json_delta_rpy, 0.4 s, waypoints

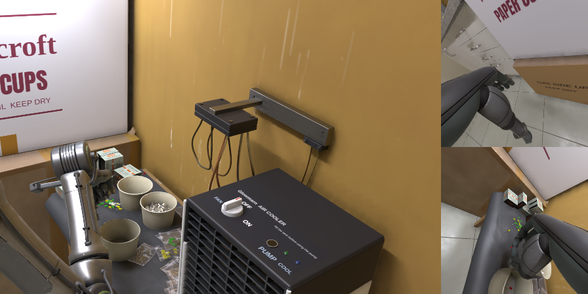R 463 -403 58, 5 -29 -96, 94 34 -6, 0, tips 21 46 128, 23 63 130, 8 53 77, -12 51 69, -26 49 62. L 448 408 184, 0 0 -100, -100 0 0, 114, tips 18 13 147, 25 -124 148, 5 -125 149, -15 -125 145, -33 -123 122. Camera -507 -772 807, 88 7 -46, 13 -99 9

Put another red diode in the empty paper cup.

{"right": {"position": {"x": -16.4, "y": -27.0, "z": 10.4}, "rotation": {"roll": -8.5, "pitch": -5.5, "yaw": -17.9}, "thumb": {"thumb_x": 0.5, "thumb_y": 3.4, "thumb_z": -1.5}, "index": {"index_x": 0.6, "index_y": -3.5, "index_z": -1.9}, "middle": {"middle_x": 0.0, "middle_y": 0.0, "middle_z": -0.1}, "ring": {"ring_x": -0.2, "ring_y": 0.3, "ring_z": -0.1}, "little": {"little_x": 1.0, "little_y": 0.2, "little_z": 0.8}}, "left": {"position": {"x": -0.1, "y": -0.1, "z": 0.2}, "rotation": {"roll": 0.0, "pitch": -0.1, "yaw": 0.0}}}
